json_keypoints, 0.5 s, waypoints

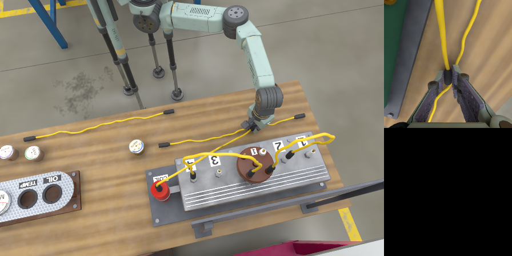R 832 101 28, 0 2 -100, -100 -2 0, 17. Base. Camera 1036 -333 1022, -32 21 -92, 57 82 -1
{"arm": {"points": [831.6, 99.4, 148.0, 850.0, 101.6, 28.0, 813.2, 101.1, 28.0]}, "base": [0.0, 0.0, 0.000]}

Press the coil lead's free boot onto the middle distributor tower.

{"arm": {"points": [818.2, 57.6, 273.1, 862.3, 42.3, 162.1, 844.3, 33.5, 158.0]}}
